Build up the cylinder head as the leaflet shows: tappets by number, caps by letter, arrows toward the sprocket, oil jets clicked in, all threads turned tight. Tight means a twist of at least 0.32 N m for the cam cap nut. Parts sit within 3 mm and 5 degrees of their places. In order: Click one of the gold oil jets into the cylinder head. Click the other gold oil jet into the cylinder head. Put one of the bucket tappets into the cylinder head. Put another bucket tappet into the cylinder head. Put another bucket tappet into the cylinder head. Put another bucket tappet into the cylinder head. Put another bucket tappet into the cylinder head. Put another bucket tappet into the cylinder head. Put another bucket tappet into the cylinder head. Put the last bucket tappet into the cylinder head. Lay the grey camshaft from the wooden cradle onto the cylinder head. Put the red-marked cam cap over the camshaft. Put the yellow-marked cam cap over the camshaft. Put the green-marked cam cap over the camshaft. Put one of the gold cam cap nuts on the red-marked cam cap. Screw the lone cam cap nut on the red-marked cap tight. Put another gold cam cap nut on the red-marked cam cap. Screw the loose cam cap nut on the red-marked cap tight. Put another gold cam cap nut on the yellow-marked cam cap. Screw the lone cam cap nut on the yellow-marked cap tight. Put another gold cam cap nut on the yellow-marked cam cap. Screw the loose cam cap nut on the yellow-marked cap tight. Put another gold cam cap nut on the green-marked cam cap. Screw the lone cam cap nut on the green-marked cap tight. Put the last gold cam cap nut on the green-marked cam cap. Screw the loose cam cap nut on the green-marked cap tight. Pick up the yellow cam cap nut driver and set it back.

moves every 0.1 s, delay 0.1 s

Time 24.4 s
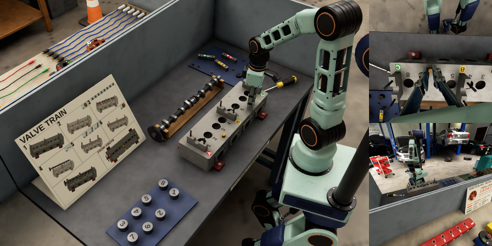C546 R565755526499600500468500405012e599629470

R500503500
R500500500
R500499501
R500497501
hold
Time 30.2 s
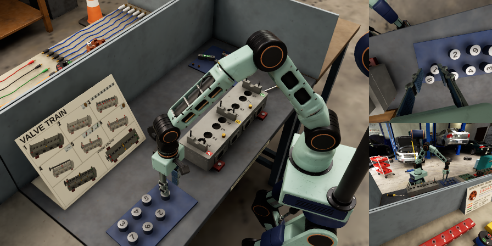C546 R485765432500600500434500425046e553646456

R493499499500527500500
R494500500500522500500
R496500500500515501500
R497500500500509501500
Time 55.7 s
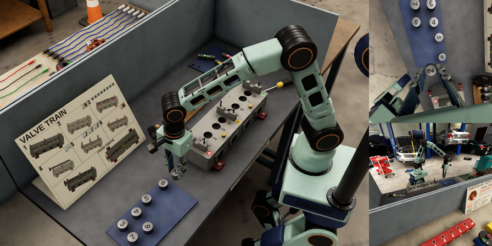C546 R494743439500600500419500559032e573634450

R525479543
R525479542500500500500
R524480542
R525480543
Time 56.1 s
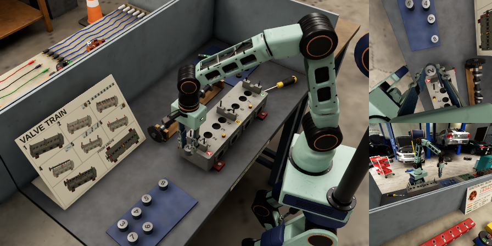C546 R504735458499600499419500559032e587629454

R525482544
R525489543
R525500542
R521519535
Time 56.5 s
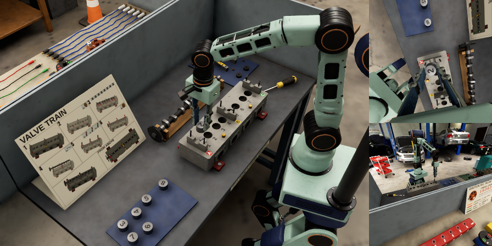C546 R515729477499600500419500559032e595628456

R514534525
R508539514
R504536507
R501525502
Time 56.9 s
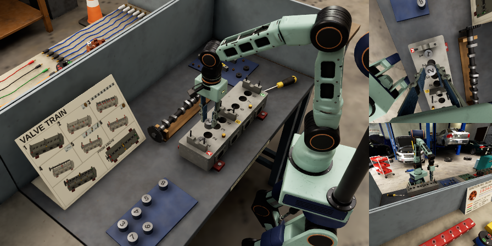C546 R521743487500600500419500559032e589629459

R500514500
R500506499
hold
hold
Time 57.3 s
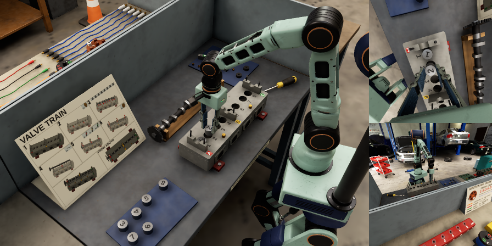C546 R521749488500600500419500559032e587629459

hold
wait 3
R499505499
R497509499
R498511499
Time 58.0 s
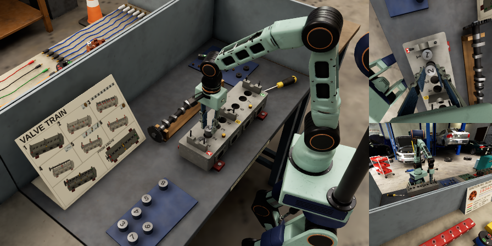C546 R520750487500600500419500559032e586630459

R499510500
R500509500
R500507500
R500504500
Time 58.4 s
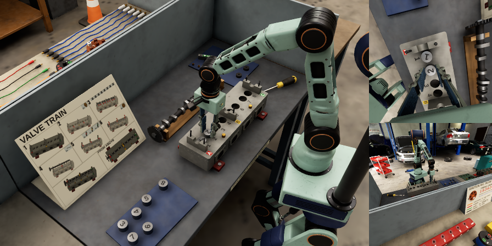C546 R520754487500600500419500559032e583631460

hold
hold
R500500500500500500513
hold
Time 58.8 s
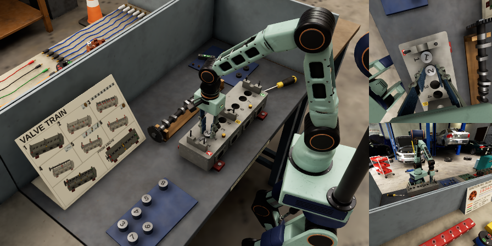C546 R520755487500600500419500559034e583631460

hold
hold
hold
hold
R501492500
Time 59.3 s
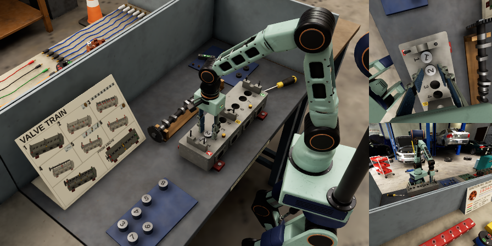C546 R520755487500600500419500559045e583631460

R500482499
R497471498
R493464495
R484464486499498500500
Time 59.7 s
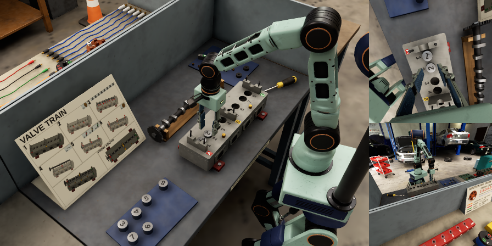C546 R519745487500600500419499559045e589629458

R474471478499496499500
R465484471500495499500
R462499468500494500500
R461507467500494500500
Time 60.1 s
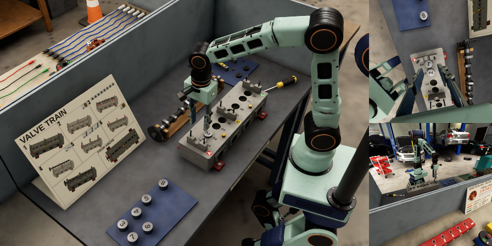C546 R507735476500600500416500554045e583630457

R462510467500494500500
R462511466500494500500
R461511466500494501500
R462511466499494501500
